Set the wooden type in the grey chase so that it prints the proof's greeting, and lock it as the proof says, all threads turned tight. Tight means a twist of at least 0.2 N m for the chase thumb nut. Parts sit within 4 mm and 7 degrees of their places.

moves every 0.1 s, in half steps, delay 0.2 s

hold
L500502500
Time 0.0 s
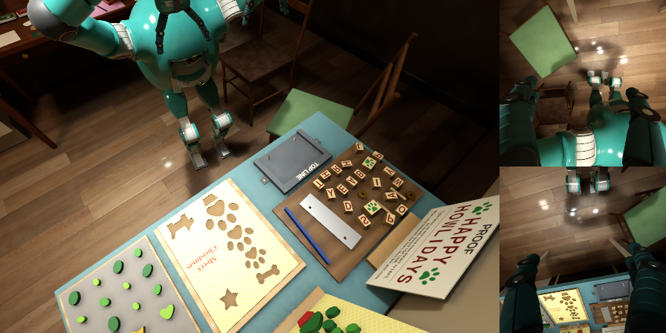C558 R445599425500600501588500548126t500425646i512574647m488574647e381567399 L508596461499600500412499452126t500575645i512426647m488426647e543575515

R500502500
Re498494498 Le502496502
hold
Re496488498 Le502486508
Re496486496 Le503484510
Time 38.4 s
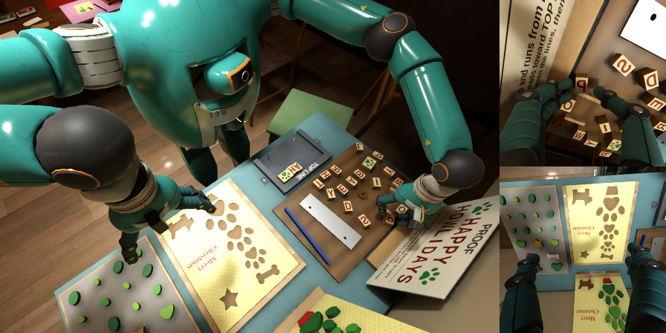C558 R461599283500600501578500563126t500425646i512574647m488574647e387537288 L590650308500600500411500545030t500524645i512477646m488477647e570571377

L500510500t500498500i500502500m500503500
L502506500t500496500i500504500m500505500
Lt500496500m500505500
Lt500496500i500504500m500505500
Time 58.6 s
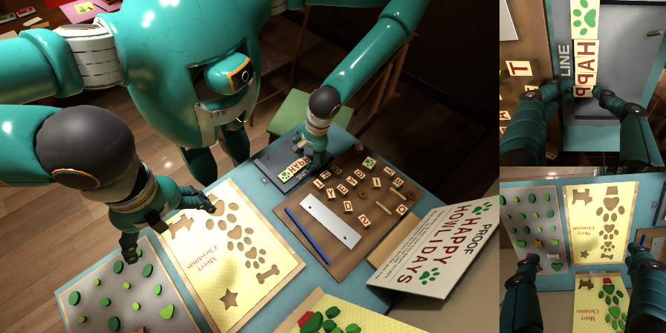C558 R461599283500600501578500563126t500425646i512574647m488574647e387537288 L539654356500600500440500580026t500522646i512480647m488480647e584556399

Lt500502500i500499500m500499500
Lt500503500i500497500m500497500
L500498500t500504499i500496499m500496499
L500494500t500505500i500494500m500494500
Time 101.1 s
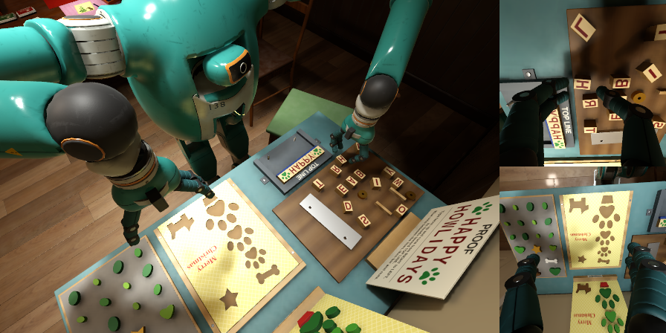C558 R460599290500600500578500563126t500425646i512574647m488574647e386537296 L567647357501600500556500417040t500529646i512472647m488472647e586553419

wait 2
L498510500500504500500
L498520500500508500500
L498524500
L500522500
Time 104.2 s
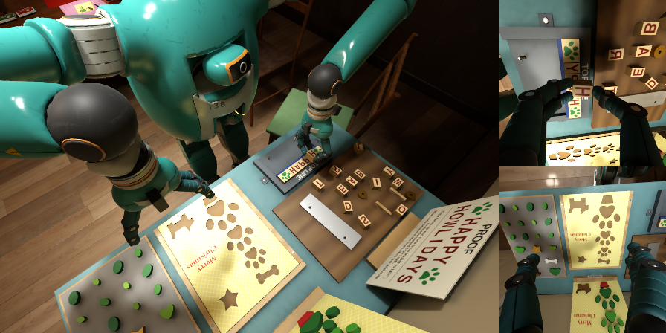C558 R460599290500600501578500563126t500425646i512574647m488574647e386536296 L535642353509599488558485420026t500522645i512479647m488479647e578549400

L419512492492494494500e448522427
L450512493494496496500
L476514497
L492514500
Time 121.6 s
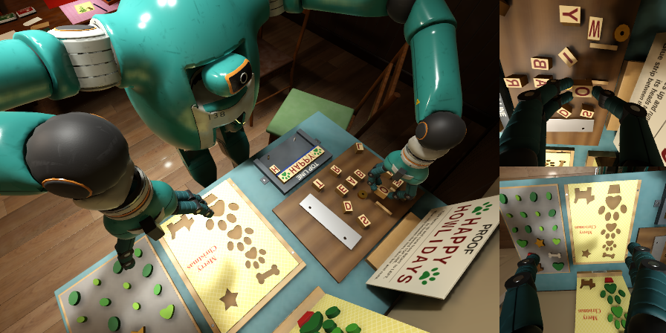C558 R460599281500600501578500563126t500425646i512574647m488574647e386536287 L580642326503600497567496425026t500521646i512478647m488479647e583557397

L367498557492504492500
L367498557492504494500e494476494
L365502559492502494500e487484475
L365506559492502494500e480496455
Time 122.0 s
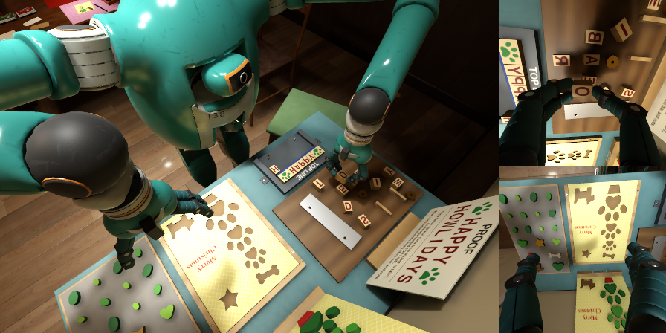C558 R460599281500600501578500563126t500425646i512574647m488574647e386536287 L553641338509599490564486425026t500521646i512478647m488479647e583551400

L371508557492502494500e473510437
L379508552492502494500e464522426
L408510541494502496500e464526434
L441512527496500498500e471522451
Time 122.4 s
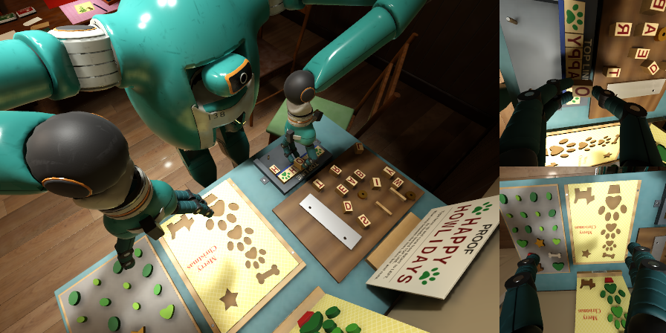C558 R460599281500600501578500563126t500425646i512574647m488574647e386537286 L528643349514598484562478424026t500521646i512478647m488479647e579551392

L473514513
L492512502
L500508500
L500506500
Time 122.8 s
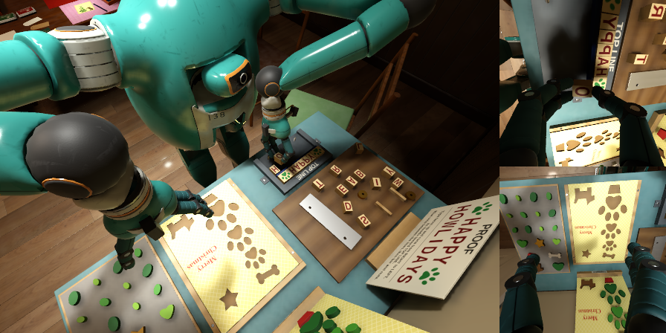C558 R460599281500600501578500563126t500425646i512574647m488574647e386537286 L517645353516597481561475425026t500521646i512478647m488479647e573556381

L500502500
hold
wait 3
L502508500
L504514500
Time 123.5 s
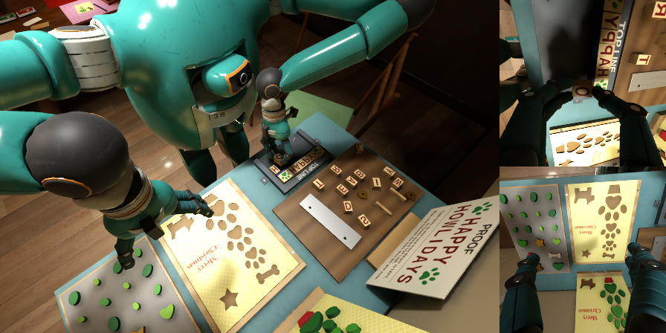C558 R460599281500600501578500563126t500425646i512574647m488574647e386537286 L517646353516597481561475425026t500521646i512478647m488479647e573557380

L502520502
L500522500
L500522500
L500518500
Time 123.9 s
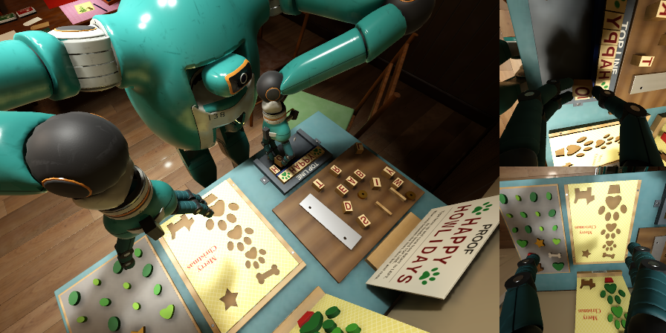C558 R460599281500600501578500563126t500425646i512574647m488574647e386537286 L518649354516597481561475425026t500521646i512478647m488479647e573560380

L498512496
L498506494
L498504496
L498504500
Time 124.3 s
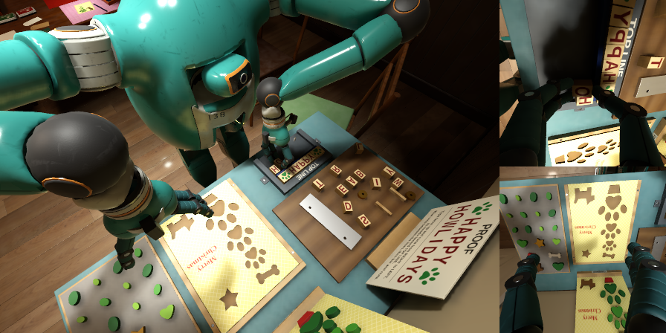C558 R460599281500600501578500563126t500425646i512574647m488574647e386537286 L518653353516597481561475425026t500521646i512478647m488479647e573563380

hold
hold
hold
L504494496t500497499i500502499m500503499
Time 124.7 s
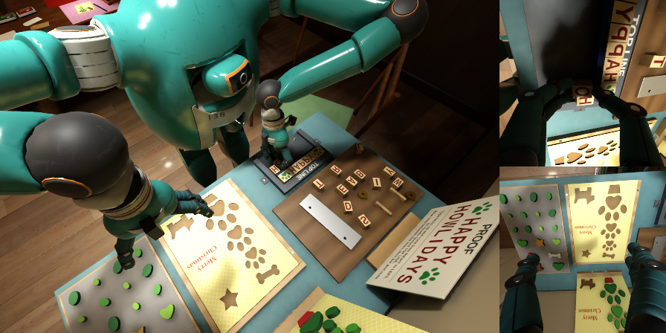C558 R460599281500600500578500563126t500425646i512574647m488574647e386537286 L517653353516597481561475425026t500521646i512478647m488479647e573564379

L508490492498500498500t500499500i500501500m500501500
L507494490t500502500i500498500m500498500e498486500
L508498492t500503500i500497500m500497500
L508500492t500504500i500496500m500497500
L506502494t500506500i500495500m500495500
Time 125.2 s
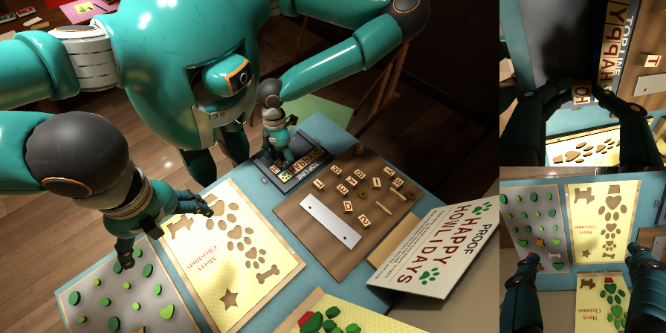C558 R460599281500600500578500563126t500425646i512574647m488574647e386536287 L518652351516597480561474425029t500523646i512476647m488476647e573561380

L502496498i500496499m500497499
L500490500
L498486502i500500499
L500486500500502500500i500501501m500501500
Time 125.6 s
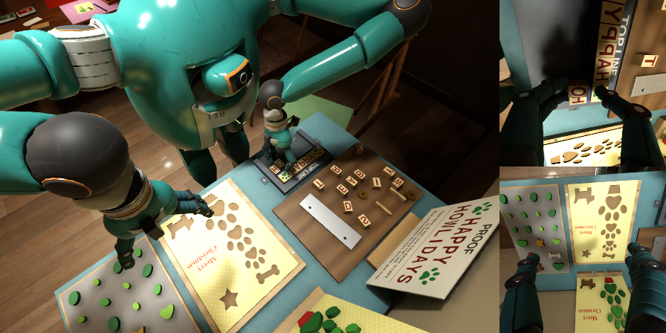C558 R460599281500600501578500563126t500425646i512574647m488574647e386536287 L519651351516597480561474425041t500528646i512470646m488471647e573560380

L510484499500510500500i500502501
L524482497502522502500
L546484492504546502500i500501500
L563488489504566502500e534446572
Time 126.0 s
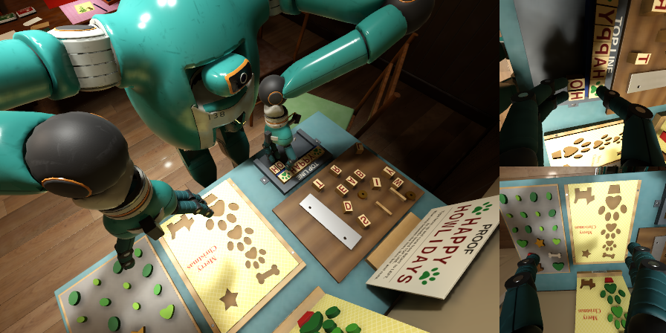C558 R460599281500600501578500563126t500425646i512574647m488574647e386536287 L520648351515597479557475422041t500529646i512471647m488472647e575556384

L569490488506570502500e524438567
L567490488506570502500e515448557
L563492487504568500500e511464550
L563496487504566500500e508476540
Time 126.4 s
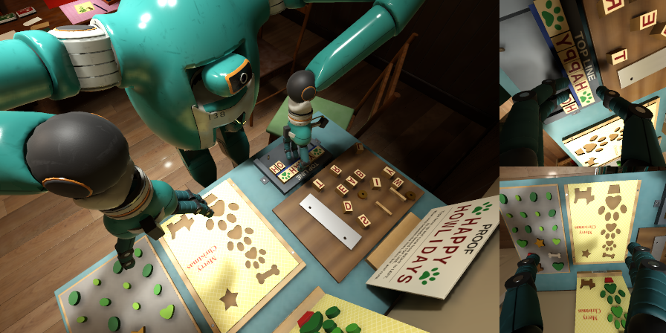C558 R460599281500600501578500563126t500425646i512574647m488574647e386537286 L532646349505598479522478405040t500529646i512472647m488472647e580547395

L563496489504566498500
L563498489506566498500
L565496487506568496500
L563498487504570496500e517532523
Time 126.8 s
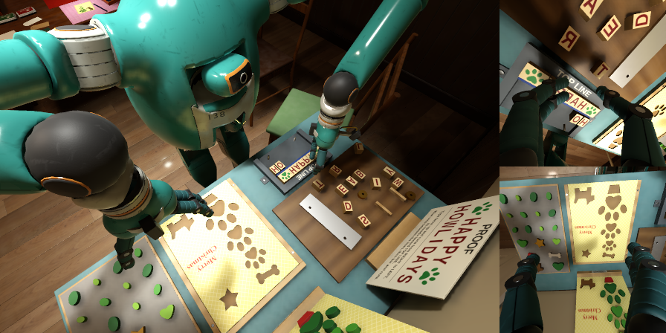C558 R460599281500600501578500563126t500425646i512574647m488574647e386537286 L547644346494598483469482407040t500529646i512472647m488472647e583542405

L565500487504572496500e524556529
L573500486504580496500e521564523
L579498484504586494500e513552511
L581504484502590492500e508552500
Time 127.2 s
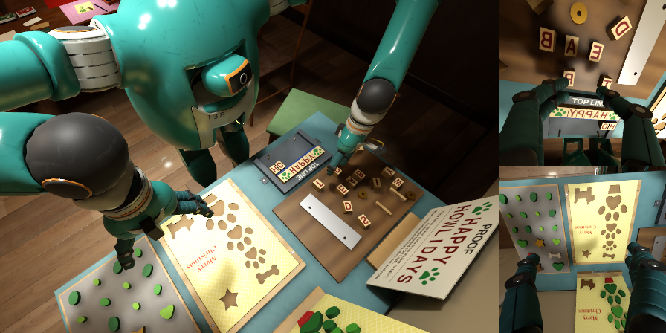C558 R460599281500600501578500563126t500425646i512574647m488574647e386537286 L559644343490599490431486429040t500529646i512472647m488472647e586548409

L585502482502594492500e502540492
L589504483499596490500e497526482
L593504483497600490500
L593506483497602490500
